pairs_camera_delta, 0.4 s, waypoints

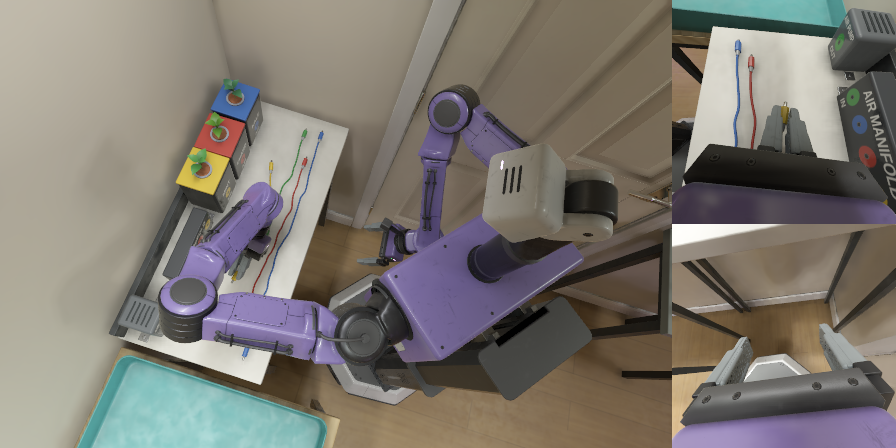R 88 60 1207, -72 9 69, 22 -91 34, 94. L -250 121 1051, -39 82 41, -89 -45 8, 11. Base. Camera 1967, 8 -33 -94

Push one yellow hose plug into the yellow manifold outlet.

R: position x=+0 y=+0 z=+0 | L: position x=-6 y=-39 z=-5 rotation rx=-2.3 ry=+9.2 rz=+26.1 grip=-11 | base forward=+0 left=+0 turn_left=+0.0
